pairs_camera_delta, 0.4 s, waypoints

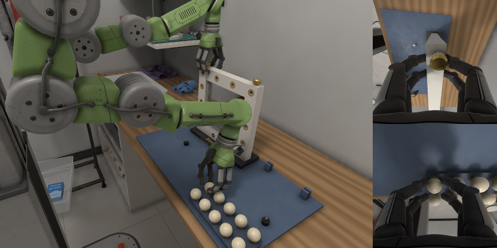R 79 198 761, -26 90 34, 52 43 -74, 25, tips 18 -20 146, 18 20 147, -18 20 147, -18 -20 147. L 97 -228 971, -1 86 51, 83 -28 49, 26, tips 19 22 145, 18 -20 144, -18 -20 144, -18 22 145. Base. Camera 1391, 2 -87 -50

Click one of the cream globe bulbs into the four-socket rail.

R: position x=+1 y=+7 z=+5 grip=+1 thumb thumb_x=+0 thumb_y=+0 thumb_z=+0 index index_x=+0 index_y=+0 index_z=+0 middle middle_x=+0 middle_y=+0 middle_z=+0 ring ring_x=+0 ring_y=+0 ring_z=+0 | L: position x=-2 y=+14 z=+8 rotation rx=-0.5 ry=-0.6 rz=+0.7 grip=-14 thumb thumb_x=+0 thumb_y=-38 thumb_z=-23 index index_x=+0 index_y=+49 index_z=-35 middle middle_x=+0 middle_y=+48 middle_z=-33 ring ring_x=+0 ring_y=-50 ring_z=-35 | base forward=+0 left=+0 turn_left=+0.0
